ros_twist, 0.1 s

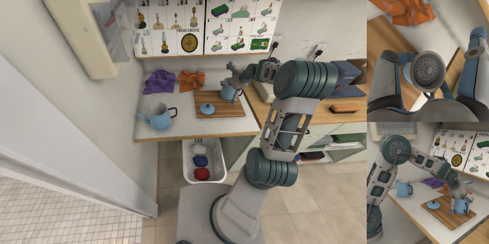R 752 -63 120, 65 14 -75, 21 -98 0, 85, tips 0 -51 157, 118 0 143, 0 54 158, -119 0 143. Base. Camera 14 169 679, 60 5 -80, 8 -100 0

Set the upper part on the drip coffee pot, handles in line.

twist: {linear: {x: 0.000, y: 0.000, z: 0.000}, angular: {x: 0.00, y: 0.00, z: 0.00}}
gripper: {position: 0.071}
thumb: {thumb_x: 0.000, thumb_y: 0.000, thumb_z: 0.000}
index: {index_x: -0.022, index_y: 0.000, index_z: 0.014}
middle: {middle_x: 0.000, middle_y: -0.016, middle_z: 0.004}
ring: {ring_x: 0.023, ring_y: 0.000, ring_z: 0.015}
cmd_vel: {linear: {x: 0.000, y: 0.000}, angular: {z: 0.00}}
